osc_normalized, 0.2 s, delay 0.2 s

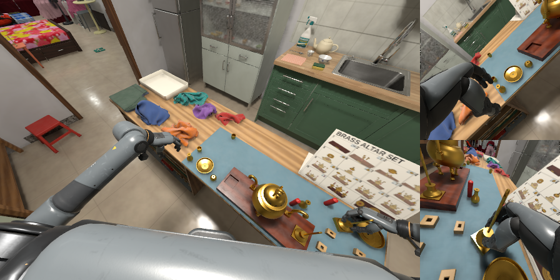R 273 -596 55, -16 32 -93, 84 53 4, 10, tips 17 28 124, 25 64 124, 6 44 74, -13 40 67. L 454 233 215, 0 1 -100, -70 71 0, 52, tips 17 -12 123, 27 -81 125, 6 -81 125, -13 -40 66. Base. Camera 124 8 772, 60 7 -80, 11 -99 0

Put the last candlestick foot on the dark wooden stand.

[0.003, -0.001, 0.022, 0.000, 0.000, 0.000, 0.86, 0.002, 0.040, -0.009, -0.004, -0.008, -0.008, 0.000, 0.000, 0.000, 0.000, 0.000, 0.000, 0.000, 0.000, 0.000, 0.000, 0.000, 0.000, -0.09, 0.000, 0.000, 0.000, 0.000, 0.000, 0.000, 0.000, 0.000, 0.000, 0.000, 0.000, 0.000, 0.000, 0.000, 0.000]
